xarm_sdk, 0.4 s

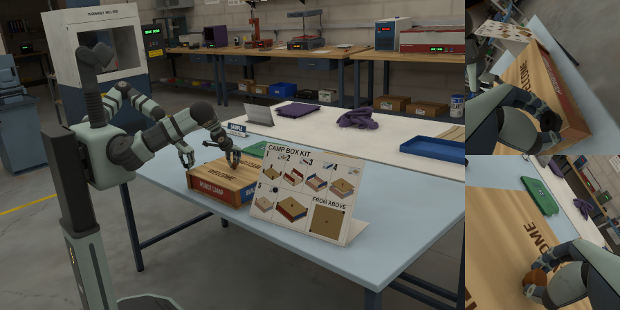R 576 -145 919, 2 2 -100, 96 26 2, 20, tips 13 22 104, 21 53 105, 5 56 105, -8 36 47. L 425 14 922, 0 0 -100, -31 95 0, 19, tips 11 -21 104, 19 -55 105, 5 -52 105, -8 -36 47. Base. Camera -476 -1592 1613, 55 76 -34, 78 -61 -10
right.set_servo_cartesian([575.9, -145.2, 918.7, 178.7, -0.9, 105.3])
right.set_gripper_position(206)
right.move_thumb(12.9, 22.1, 103.9)
right.move_index(20.8, 52.7, 104.9)
right.move_middle(5.3, 55.8, 104.8)
right.move_ring(-8.3, 36.1, 46.9)
left.set_servo_cartesian([425.5, 14.1, 921.5, 180.0, 0.0, -162.2])
left.set_gripper_position(203)
left.move_thumb(10.5, -21.2, 104.5)
left.move_index(19.0, -54.6, 105.1)
left.move_middle(4.7, -51.6, 105.0)
left.move_ring(-8.3, -35.9, 47.2)
base.move(0.0, 0.0, 0.0)

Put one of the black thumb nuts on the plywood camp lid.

right.set_servo_cartesian([575.7, -144.5, 918.3, 178.6, -0.9, 105.4])
right.set_gripper_position(50)
right.move_thumb(15.1, 45.1, 95.1)
right.move_index(18.1, 41.0, 100.6)
right.move_middle(4.9, 42.9, 99.2)
right.move_ring(-8.3, 35.9, 47.1)
left.set_servo_cartesian([426.9, 11.1, 923.6, 179.8, -0.1, -162.2])
left.set_gripper_position(44)
left.move_thumb(13.9, -46.2, 95.7)
left.move_index(17.0, -37.3, 98.6)
left.move_middle(4.8, -45.8, 102.9)
left.move_ring(-8.3, -36.0, 47.1)
base.move(0.2, 0.1, 0.0)
